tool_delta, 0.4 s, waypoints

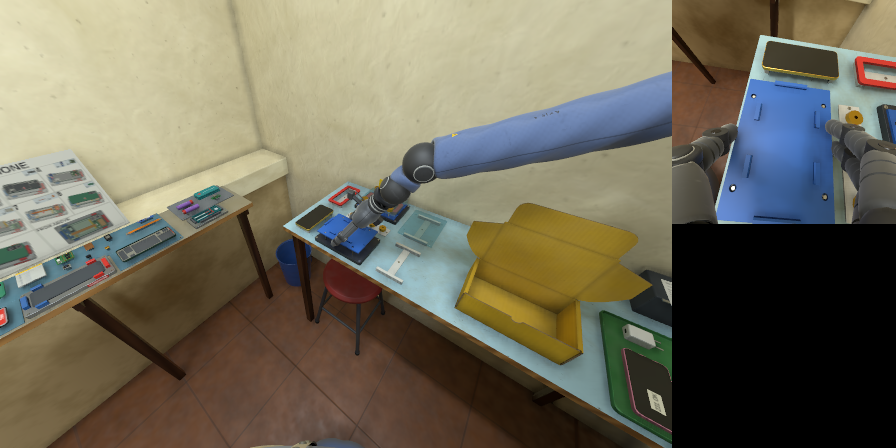R 37 520 589, -43 83 36, 56 -6 82, 118, tips 0 -71 177, 15 64 179, -15 74 178. Base. Camera 581, 0 64 76, 100 0 0

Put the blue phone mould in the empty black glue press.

R494499509500500500486t500508501i500500500m500490502 B500500500
